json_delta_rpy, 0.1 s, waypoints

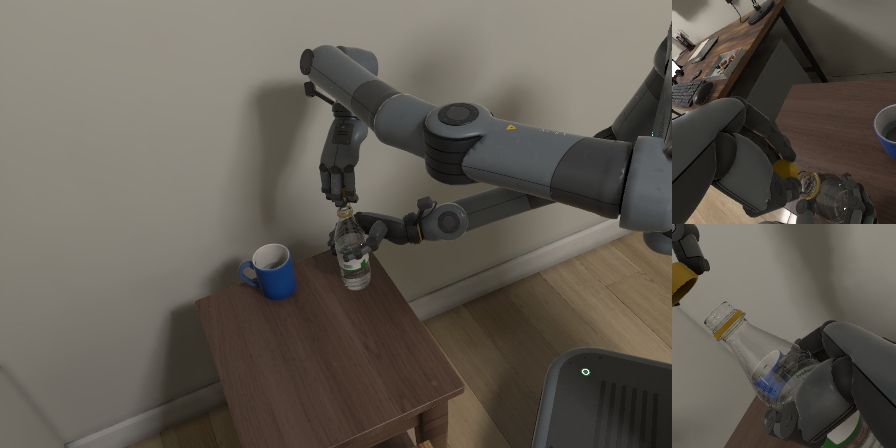R 642 52 112, 51 84 -18, 86 -52 0, 30, tips 17 22 122, 25 68 124, 6 68 124, -15 75 121. L 632 37 252, 0 -1 -100, 8 -100 1, 19, tips 17 -30 123, 25 -62 124, 6 -70 125, -14 -61 121. Camera 204 855 987, 36 -66 -66, -92 -38 -13

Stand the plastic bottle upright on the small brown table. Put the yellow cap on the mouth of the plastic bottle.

{"right": {"position": {"x": 0.2, "y": 1.5, "z": -0.2}, "grip": 0.15, "thumb": {"thumb_x": 2.9, "thumb_y": 22.9, "thumb_z": -6.1}, "index": {"index_x": -1.6, "index_y": -14.2, "index_z": -3.4}, "middle": {"middle_x": 0.0, "middle_y": -7.8, "middle_z": -2.5}, "ring": {"ring_x": 0.0, "ring_y": -4.4, "ring_z": -0.7}}, "left": {"position": {"x": 7.8, "y": -2.9, "z": -12.0}, "rotation": {"roll": -0.4, "pitch": -0.6, "yaw": 5.5}, "grip": 0.06, "thumb": {"thumb_x": 3.8, "thumb_y": -26.5, "thumb_z": -10.1}, "index": {"index_x": -0.9, "index_y": 14.4, "index_z": -5.0}, "middle": {"middle_x": 0.0, "middle_y": 14.0, "middle_z": -5.0}, "ring": {"ring_x": -0.1, "ring_y": 0.1, "ring_z": 0.0}}}
